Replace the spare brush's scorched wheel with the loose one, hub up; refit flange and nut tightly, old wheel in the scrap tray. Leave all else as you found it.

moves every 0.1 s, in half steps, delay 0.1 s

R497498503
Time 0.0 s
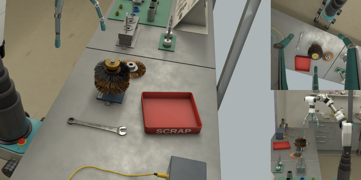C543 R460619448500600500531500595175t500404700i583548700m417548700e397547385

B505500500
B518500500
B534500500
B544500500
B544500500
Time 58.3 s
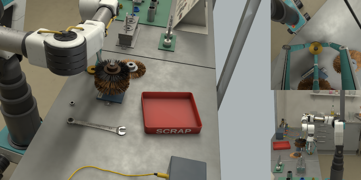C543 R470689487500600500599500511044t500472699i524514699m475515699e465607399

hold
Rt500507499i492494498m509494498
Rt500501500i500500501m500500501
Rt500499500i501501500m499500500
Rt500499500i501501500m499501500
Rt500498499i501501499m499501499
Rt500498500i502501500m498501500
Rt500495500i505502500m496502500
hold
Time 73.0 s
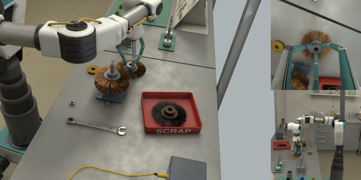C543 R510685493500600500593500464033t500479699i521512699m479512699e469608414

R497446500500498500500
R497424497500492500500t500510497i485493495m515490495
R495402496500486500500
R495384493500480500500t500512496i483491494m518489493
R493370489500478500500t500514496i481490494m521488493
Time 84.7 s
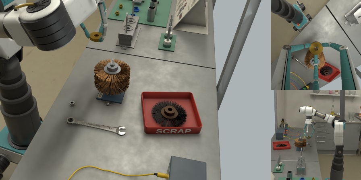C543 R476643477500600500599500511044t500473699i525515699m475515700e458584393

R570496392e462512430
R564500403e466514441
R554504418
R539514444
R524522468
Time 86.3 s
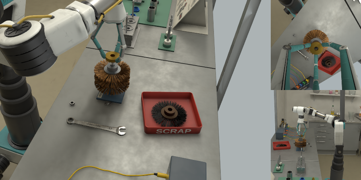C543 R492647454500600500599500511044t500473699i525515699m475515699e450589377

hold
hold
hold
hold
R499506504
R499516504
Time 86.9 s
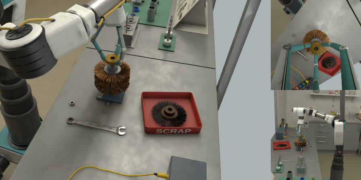C543 R492650454500600500599500511044t500473699i525515699m475515699e450591377

R499526504
R499528502
R499520502
hold
hold
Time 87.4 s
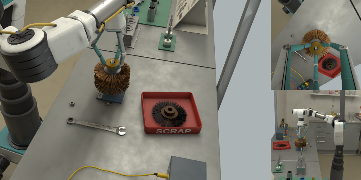C543 R492654454500600500599500511044t500473699i525515699m475515699e450593376

hold
R497500503t500510498i486492496m514491496
Rt500503499i495497499m505497499
Rt500499500i501500500m499500500
Rt500499500i501501500m499501500
Rt500499500i501501500m499501500
Rt500498500i502501500m498501500
Rt500494500i505502500m496502500
Ri504502500
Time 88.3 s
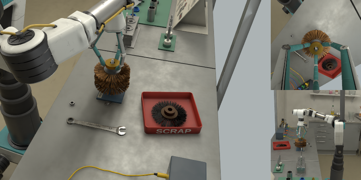C543 R492655454500600500599500511051t500469699i528517699m472517700e450594376

Ri502501500
Rt500499500
R500494503
R499476504
R496456502
R483442496500504500500
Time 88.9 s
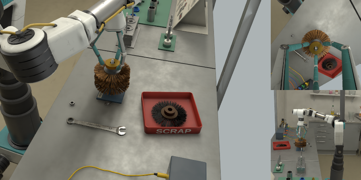C543 R492653454500600500599500511058t500465699i531518699m469518700e450593377

R463438485500508500500
R431452467500514500500
R402472453500518500500e437488432
R382494442500522500500e423494421
R376510440500522500500
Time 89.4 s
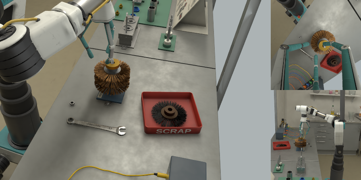C543 R481644448500600500600500503058t500465699i531518699m469518700e445589371

R382538445500522500500
R396566453500522503500
R421598464500524503500
R445618476500524503500
R465628486499524502500e473562470
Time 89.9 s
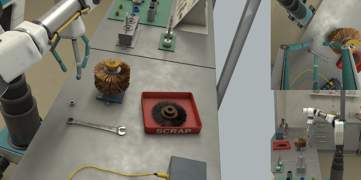C543 R459658437501600500599499485058t500465699i531518699m469518700e428596355

R477626494499522502500
R484610497500518500500
R490588500500514500500
R493556499
R496528502
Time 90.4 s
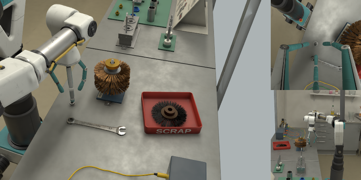C543 R456678436500600500597500474058t500465699i531518699m469518700e427605353

R497510503
hold
hold
hold
R499514502t500505500i495497500m505497500
R499530502t500511500i491494500m510494500
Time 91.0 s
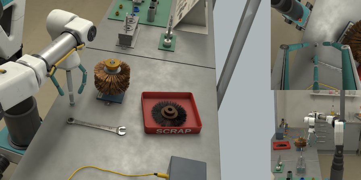C543 R456681436500600500596500473058t500465699i531518699m469518700e427607352

R497540503t500512500i490494500m510494500
R497540503t500502499i497498499m503498499
R497532503t500507498i491495497m509494497
R499520502t500499500i500501500m500499500
R499510502t500504500i495497500m505497500
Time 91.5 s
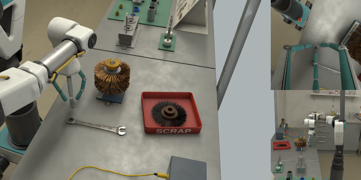C543 R456688436500600500596500473033t500477698i520511698m481511698e427611352

Rt500508498i490494497m510495497
Rt500513497i484491495m516491495
Rt500497502i503502502m497502502
Rt500493503i509505504m490505504
Rt500492502i510506503m489506503
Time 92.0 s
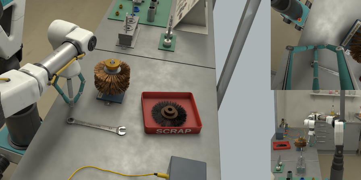C543 R456689435500600500596500473015t500484698i511507697m489506697e427612352

Rt500504501i498499501m503499501
Rt500505500m505497500
Rt500506500m506497500
Rt500507499i495497499m505497499
Ri495497500m505497500
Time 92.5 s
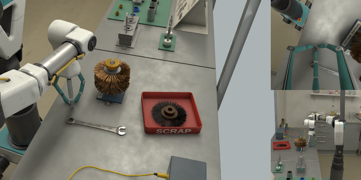C543 R456689435500600500596500473020t500483700i514508700m486508700e427612352

Rt500506500i495497500m505497500
Rt500503499i496497498m505497498
Rt500507497i490494495m510494495
Rt500511495i485492493m515491493
Ri486492494m514492494
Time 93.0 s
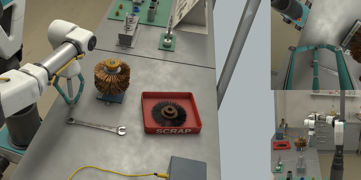C543 R456689435500600500596500473013t500488700i512507700m489506700e427612352

R499490504
R499474504
R503456505500496500500e495474496
R511438509500486500500
R523422513500476500500
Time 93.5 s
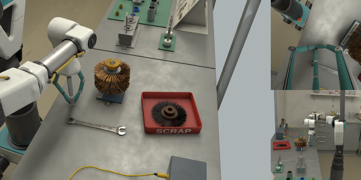C543 R456686436500600500596500473012t500488699i511507699m489506699e427610352

R529408518500466500500
R536396522500460500500
R538386523500454500500
R544380526500452500500e526442529
R548378527500452500500
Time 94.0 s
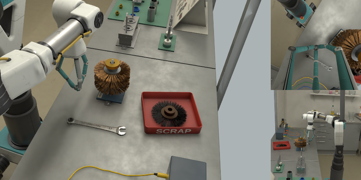C543 R462669439500600500600500496012t500488699i511507699m489506699e431601356

R556384533498452499500
R566392539498452499500
R580414545498452499500
R592440549500452500500
R593466551500456500500
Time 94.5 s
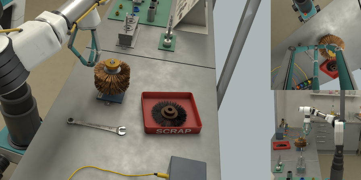C543 R476645446500600500595500532012t500488699i511507699m489506699e442590368

R587486548500460500500
R569504539498468499500
R545518527498478499500
R526522516500486497500
R511516509
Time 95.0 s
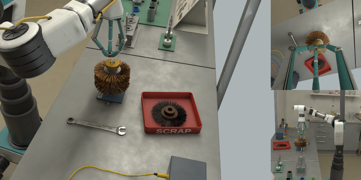C543 R491644453499600500584501554012t500488699i511507699m489506699e450591377

hold
hold
hold
hold
R499504502
R499510502
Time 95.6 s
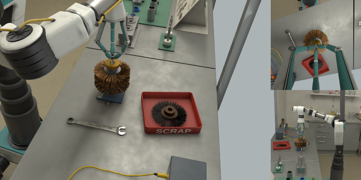C543 R492646454500600500583499556012t500488699i511507699m489506699e451591377

R499514502e497502495
R499514502
R499510502
hold
hold
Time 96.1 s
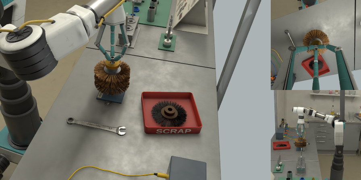C543 R492649454500600500583500556012t500488699i511507699m489506699e450592377

hold
Rt500509497i486493494
hold
R499500504
R499504504
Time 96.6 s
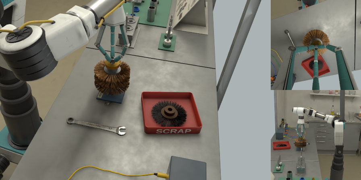C543 R492649454500600500583499556012t500488699i511507699m489506699e450592377

R499508504
R499508502
R499506502
hold
hold
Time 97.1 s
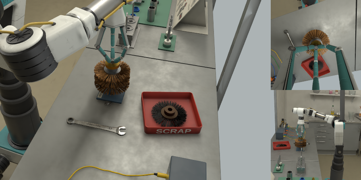C543 R492650454501600500583499555012t500488699i511507699m489506699e450593377

R499500502500544500500
R499500502500586500500
R499500502500620500500
R499500504502634501500
R499500504502640501500e493482496
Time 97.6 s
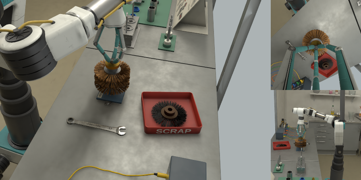C543 R492650453501600500599499514012t500488699i512506699m490507699e450592376

R499500504500642500500
R499500504500642500500m512490495
R500500503500642500500
R500500503500640500500
R500500503500640500500e491478498
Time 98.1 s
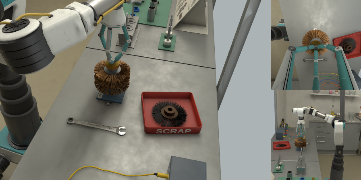C543 R492650454500600500559500419012t500488699i512506699m490506699e449587377

R500500503500642500500
R500500503501642498500
R500500503501642498500
R500500503501642498500e488474498
R500500503500642500500
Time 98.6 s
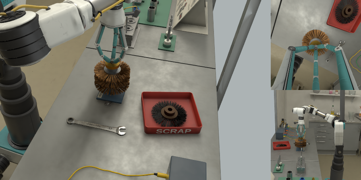C543 R492651454500600500466500406012t500488699i511506699m489506699e447582377

R500500503500642500500
R500500503500640500500
R502500501500640500500e489474501
R499500502500642500500
R499500502500642500500
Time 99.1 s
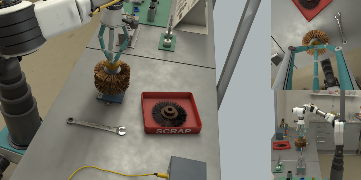C543 R492651454500600500406500466012t500488699i511506699m489506699e446578378

R499500502500642500500
R499500502500642500500e486466507
R499498502498642499500
R499498502498640499500
R499500502500640500500i486494495m512490494
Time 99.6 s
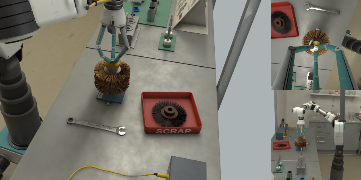C543 R492651454500600500420500560012t500488699i511506699m489506699e444571379

R499500502500642500500
R499498502500642500500e486464514
R499498502500634500500
R499498502500598500500
hold
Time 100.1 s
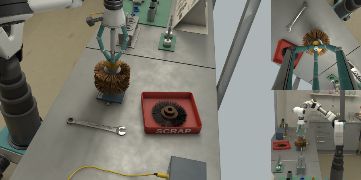C543 R492651454500600500502500600012t500488699i511507699m489506699e441564382

hold
R499498502500508500500
hold
hold
hold
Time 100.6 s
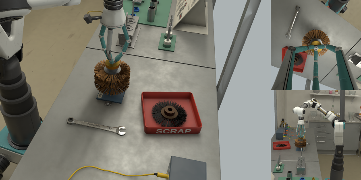C543 R492651454500600500519500598012t500488699i511507699m489506699e440562383

R500498503500498500500t500505499i493496498m507495498
R500498503500494500500t500499500i500500501m500500501
R497498503500484500500i501500500m499500500
R497500503500466500500t500499499i501501499m499501499
R497500503500432500500t500498500i501501499m498501499
R500498503500398500500t500497500i502501500m498501500
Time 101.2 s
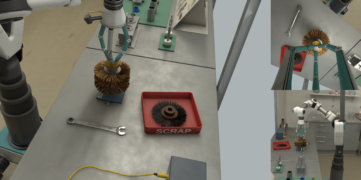C543 R492651454500600500511499599016t500486699i513508699m488507699e440563382

R500498503498376499500m498501500e513534487
R499498502498366499500t500498500i502501500m498501500
R497498503498362499500m498501500
R497498503500360500500t500499500
R499498504500358500500e513536490
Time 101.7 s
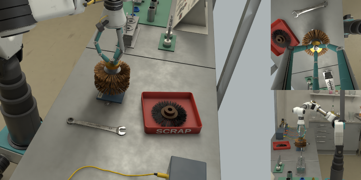C543 R492651454500600501429500570023t500482699i515509699m484509699e443571379

R500498503498358499500t500499500
R499498502498358499500i501500501
R497498503498360499500m500501501
R497498503500360500500
R499498504500360500500e508528494
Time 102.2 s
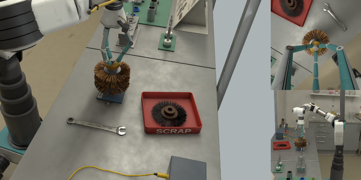C543 R492651454500600500401500489025t500481699i517509700m484509699e445576378

R499498502498358499500
R499498502498358499500
R497498503498358499500
R500498503500358500500
R499498504500360500500e507526495
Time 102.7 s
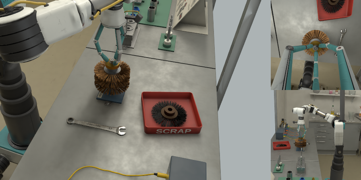C543 R492651453500600500453500411025t500481699i517509700m484510700e447582377

R499498502500360500500
R497498503498360499500
R497500503498358499500
R499500504498358499500
R500498503499358502500e507522501
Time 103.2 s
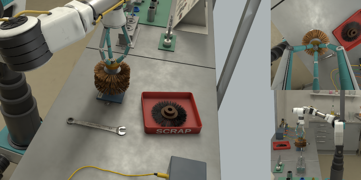C543 R492651454500600500547500412025t500481699i517509700m484510700e449587377

R499498502499358502500
R499498502500360500500
R497498503500360500500
R499498502500366500500
R499498504498402499500
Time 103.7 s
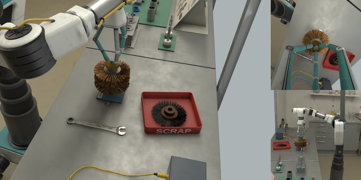C543 R492651454500600500600500490025t500481699i517509700m484510700e450591377

R499498504498444499500
R497498503
hold
hold
hold
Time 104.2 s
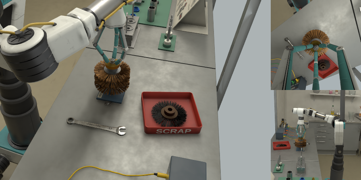C543 R492651454500600500594500533025t500481699i517509700m484510700e451593377

Rt500504501i495497500m505497500
hold
Rt500505500i495497499m505497499
Rt500506500i499500500m505497500
Rt500503499i496498499m503498499
Rt500506497i491495496m508495496
Rt500509496i487492494m512492494
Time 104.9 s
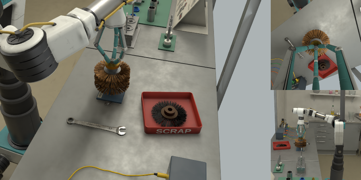C543 R492651454500600500594500533014t500487699i512507700m489507700e450593377

Ri487493495m512493495
R499498502500524500500t500509497e497494497
R499498502500568500500
R500498503500608500500t500509497m512493495
R499498504500632500500i486493495m512492495e494484498
R499498504500642500500t500510497
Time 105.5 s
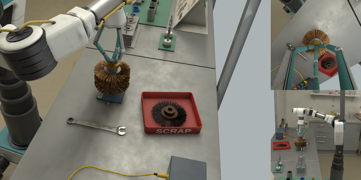C543 R492651454500600500600500496012t500487699i512506699m490507699e450591377

R499498504500646500500e493476499
R500498503500648500500i486494495m513492495
R500498503500648500500
R500498503501648498500
R500498503501648498500e488476495
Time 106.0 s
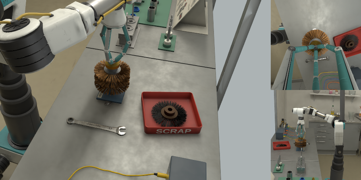C543 R492651454500600500558500419012t500487699i511506699m490506699e449587377

R500498503501648498500
R500498503500648500500
R500498503500648500500
R500498503500648500500e489472501
R499498502500650500500
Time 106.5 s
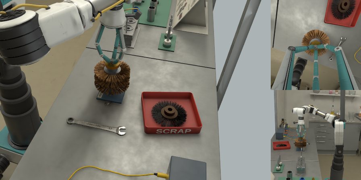C543 R492651454500600500461500408012t500487699i511506699m490507699e448582377

R499498502500650500500
R499498502500648500500
R499498502500648500500
R499498502500648500500e488468505
R499498502500648500500
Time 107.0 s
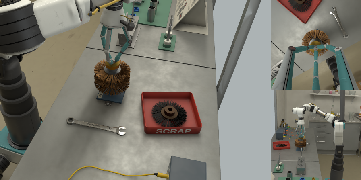C543 R492651454500600501401500486012t500488699i511506699m490507699e445577378

R499498502500648500500i486493495m513490494
R499498502500648500500
R499498502500648500500e487466510
R499498502500648500500
R499498502500648500500
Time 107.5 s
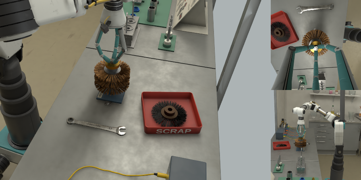C543 R492651454500600501445500584012t500488699i511506699m490506699e442568380

R499498502500648500500e484460516
R499498502500624500500
R499498502500580500500
hold
hold
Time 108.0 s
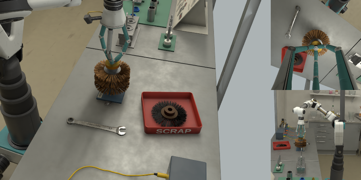C543 R492651454500600500522500598012t500488699i511506699m490506699e440562383

hold
hold
Rt500507498i489494496m510493496
R499498502500496500500t500502499i496498499m503498499
R499498502500484500500t500499500i501500500m499500500
R499498502500466500500t500499500i501501500m499500500
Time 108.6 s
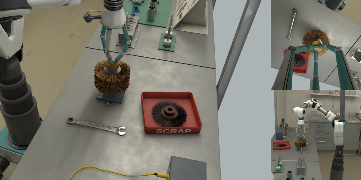C543 R492651454500600501528499596013t500487699i511507699m489507699e440562383

R497498503498430499500t500498500i501501500m499501500
R499498504498396499500t500498500i502501500m498501500
R499498504498370499500t500497500i503501500m497502500
R499500504499360502500e514538486
R499498502499356502500
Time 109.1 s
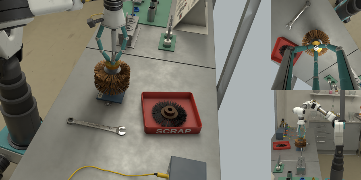C543 R492651454500600501478500597020t500484699i515509700m486508700e442566381

R499498502498356499500t500499500m499500500
R499498502498354499500t500499500m499500500
R497498503500354500500
R497498503500354500500e510534490
R499498504500354500500
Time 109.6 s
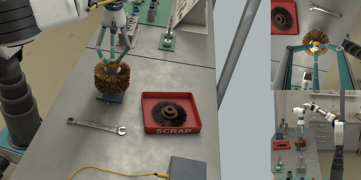C543 R492651453500600500406500533024t500482699i516509700m484509700e444574379

R500498503498354499500
R499498504498354499500
R499500502498354499500
R497498503500354500500e506528492
R499498502500354500500
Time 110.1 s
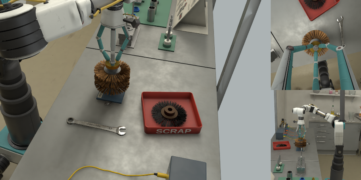C543 R492651454500600500422500438024t500482699i516509700m484509700e447580378

R497498503500354500500
R499498504500354500500
R499500502500354500500
R500498503500356500500e505522497
R499498502498362499500
